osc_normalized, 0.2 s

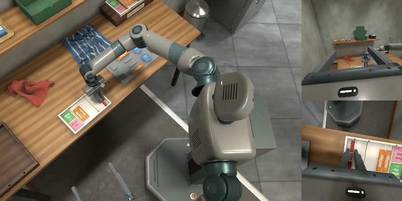R 575 -339 24, -19 19 -96, 72 69 0, 20. L 526 196 589, 51 -86 -7, -85 -52 11, 128. Base. Camera 409 314 1496, -9 -40 -91, -100 4 8

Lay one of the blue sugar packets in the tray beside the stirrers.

[0.118, 0.037, 0.045, 0.000, 0.000, 0.000, 0.68, -0.002, -0.002, 0.001, 0.000, 0.000, 0.000, -1.00, 0.000, 0.000, 0.000]
